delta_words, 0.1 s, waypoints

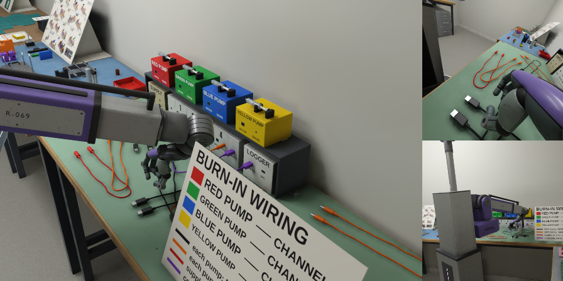R -165 679 915, -26 94 -20, -63 -1 78, 9, tips 17 28 104, 18 68 105, 6 36 87, -8 31 78, -18 32 70. Base. Camera 1530, 0 51 86, 100 1 0

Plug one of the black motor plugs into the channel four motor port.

R down 2 tipaway 0 close 1t500501500i500499500m500500500r500500499l500500499 B500500500
